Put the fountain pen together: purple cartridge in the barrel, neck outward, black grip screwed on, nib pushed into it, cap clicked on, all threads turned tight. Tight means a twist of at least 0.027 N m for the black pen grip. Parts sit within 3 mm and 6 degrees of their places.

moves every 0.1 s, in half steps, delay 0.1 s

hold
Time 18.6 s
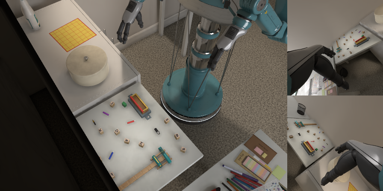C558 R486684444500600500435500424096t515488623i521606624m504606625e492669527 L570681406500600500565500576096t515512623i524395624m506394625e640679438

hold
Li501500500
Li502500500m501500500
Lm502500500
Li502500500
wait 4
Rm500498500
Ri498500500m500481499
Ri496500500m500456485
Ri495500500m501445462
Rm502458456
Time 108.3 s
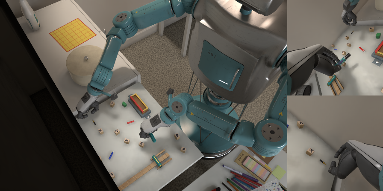C558 R436744380500600500416500446006t518532607i518562608m506543574e478689464 L503730351500600505594498535008t519461623i525437626m507439626e589673319

hold
R503514497
R504528495
R506544491
R506550490
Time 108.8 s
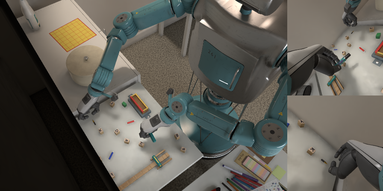C558 R437747379500600500416500446006t518532607i518562608m506543574e479692462 L503730351500600505594498535008t519461623i525437626m507439626e589673319

R507548494501500498500
R503536497
R501524498
R501516498
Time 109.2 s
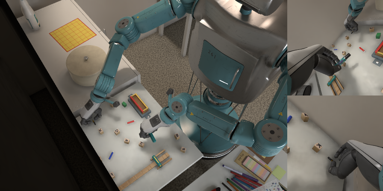C558 R438756378501600500416501446006t518532607i518562608m506543574e481695460 L503730351500600505594498535008t519461623i525437626m507439626e589673319

R501508498
hold
hold
Rt500505500i500496501
hold
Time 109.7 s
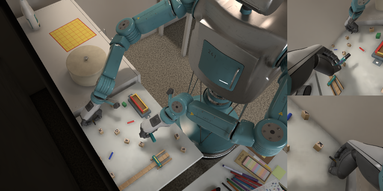C558 R438757378501600500416500446006t518532607i518562607m506543574e481696460 L504730351500600505594498535008t519461623i525437626m507439626e589673319

Ri500495500
Ri501495500
Ri501495500
Rt500501500
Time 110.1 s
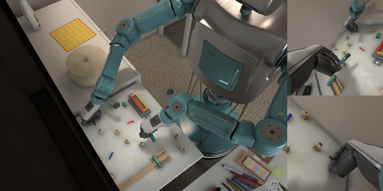C558 R438757378501600500416500446000t518537607i519556607m506543574e481696460 L504730351500600505594498535008t519461623i525437626m507439626e589673319

Rt500502500i500496500
Rt500498499i499500500
Rt500500498i500499499m500500499
Rt500502498i500498499m500500497
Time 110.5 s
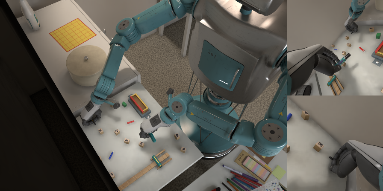C558 R438757378501600500416500446000t518537606i519554607m506543574e481696460 L504730351500600505594498535008t519461623i525437626m507439626e589673319

R501502503i500497499
R501498503m500500497
R499492502m500500497
R500482500m500500497e492486503
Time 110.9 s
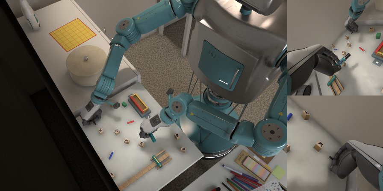C558 R438757378501600500416501446000t518537605i519553607m506544570e481695460 L503730351500600505594498535008t519461623i525437626m507439626e589673319

R501466498499498502500t500503499m500500497 L501498498502500501500
R505454498m500500497 L501498498503498499500
R516444492493494508500 L502492494507494494500
R537438483485490516500i501497498m500500497 L505484487513486488500
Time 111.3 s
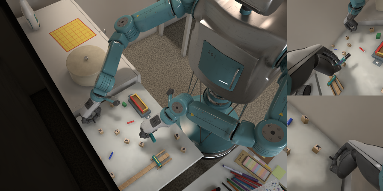C558 R439749377499600499417499445000t518537605i519553607m506544567e479692463 L504730351501600507593497536008t519461623i525437626m507439626e589673319

R557436476479484526500 L509474478522476483500
R576434466472478532500 L512468470527470476500
R587432462467474534500 L511466468530468473500
R587434460466474536500e506516522 L510464470532468474500
